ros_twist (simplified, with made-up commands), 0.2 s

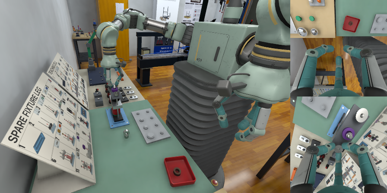R 524 -174 187, 1 8 -100, 100 1 1, 20, tips 0 -19 146, 16 9 146, -15 8 146. L 339 355 290, -1 0 -100, 49 -87 0, 29, tips 0 23 146, 20 -11 146, -20 -11 146. Base. Camera 630 490 505, -35 -79 -51, -92 38 4

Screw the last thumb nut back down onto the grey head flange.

right_twist: {linear: {x: 0.000, y: 0.002, z: 0.001}, angular: {x: -0.02, y: 0.10, z: -0.98}}
right_gripper: {position: 0.004}
right_thumb: {thumb_x: 0.000, thumb_y: 0.010, thumb_z: -0.005}
right_index: {index_x: -0.010, index_y: -0.005, index_z: -0.005}
right_middle: {middle_x: 0.011, middle_y: -0.007, middle_z: -0.005}
left_twist: {linear: {x: 0.000, y: 0.000, z: 0.000}, angular: {x: 0.00, y: 0.00, z: 0.00}}
left_gripper: {position: 0.029}
left_thumb: {thumb_x: 0.000, thumb_y: 0.000, thumb_z: 0.000}
left_index: {index_x: 0.000, index_y: 0.000, index_z: 0.000}
left_middle: {middle_x: 0.000, middle_y: 0.000, middle_z: 0.000}
cmd_vel: {linear: {x: 0.000, y: 0.000}, angular: {z: 0.00}}
